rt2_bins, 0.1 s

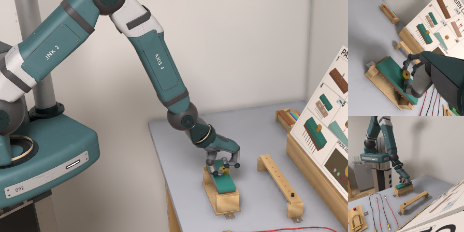R 263 489 74, 0 0 -100, 41 91 0, 5, tips 6 32 107, 28 61 109, 6 45 69. Base. Camera 1064 -379 837, -67 59 -44, 68 73 -6

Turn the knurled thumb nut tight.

0 128 128 128 128 128 128 255 129 128 128 128 128 128 128 128 128 128 128 128
